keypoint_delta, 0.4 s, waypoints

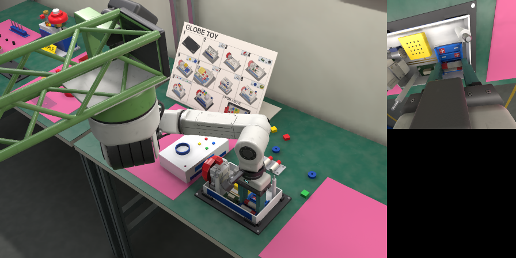R 86 1027 889, 0 100 0, 74 0 -67, 49. Base. Camera 1068, -5 64 77, 100 8 0

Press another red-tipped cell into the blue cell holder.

R501501500487500511509501490 B500500500
